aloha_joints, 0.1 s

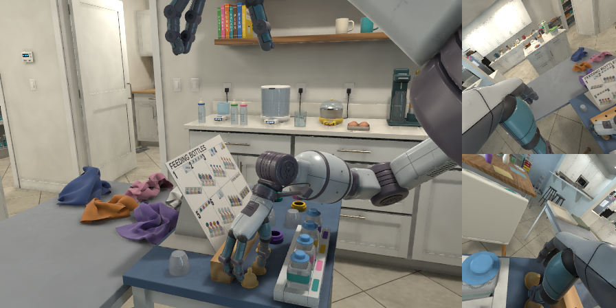R joints 66 24 -47 99 52 -73 -8, 717 35 51, 0 0 -100, 54 84 0, 58, tips 21 19 153, 30 97 155, 6 97 155. L joints 121 46 -56 104 72 -104 49, 715 213 567, 0 0 -100, -100 0 0, 119, tips 22 14 152, 30 -130 154, 6 -130 154. Torso joints 466. Base. Camera 529 785 535, 29 -93 -25, -96 -29 -2
[2.104, 0.808, -0.981, 1.814, 1.250, -1.822, 0.856, 1.00, 0.022, 0.014, 0.152, 0.030, -0.130, 0.154, 0.006, -0.130, 0.154, 1.149, 0.414, -0.813, 1.723, 0.903, -1.274, -0.136, 0.48, 0.021, 0.019, 0.153, 0.030, 0.097, 0.155, 0.006, 0.097, 0.155, 0.466, 0.000, 0.000, 0.000]

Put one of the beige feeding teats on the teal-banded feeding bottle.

[2.104, 0.808, -0.981, 1.814, 1.250, -1.822, 0.856, 1.00, 0.022, 0.014, 0.152, 0.030, -0.130, 0.154, 0.006, -0.130, 0.154, 1.141, 0.414, -0.815, 1.716, 0.899, -1.263, -0.143, 0.45, 0.021, 0.022, 0.153, 0.030, 0.093, 0.155, 0.006, 0.093, 0.155, 0.466, 0.000, 0.000, 0.000]
